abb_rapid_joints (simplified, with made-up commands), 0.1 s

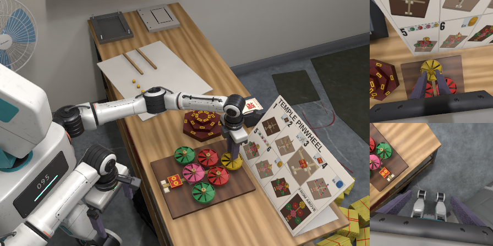R joints 121 7 -87 86 -60 98 -98, 372 32 236, 0 0 -100, 0 -100 0, 128. L joints 87 49 -67 50 72 -102 45, 569 505 95, 5 5 -100, 74 -68 0, 28. Torso joints 257. Base. Camera 782 -337 1160, -31 62 -73, 90 44 0
T_ROB_R: MoveAbsJ [120.9,7.0,-86.8,86.3,-59.6,98.2,-97.5], v10, fine, tool0;
T_ROB_R: g_MoveTo 128.0;
T_ROB_L: MoveAbsJ [87.3,49.4,-66.5,50.3,71.6,-102.2,45.2], v10, fine, tool0;
T_ROB_L: g_MoveTo 27.9;
Set_torso [257.3];
Set_base [0.0,0.0,0.0];

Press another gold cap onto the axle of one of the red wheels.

T_ROB_L: MoveAbsJ [88.9,52.3,-64.9,54.0,71.8,-106.5,45.4], v200, fine, tool0;
T_ROB_L: g_MoveTo 30.9;
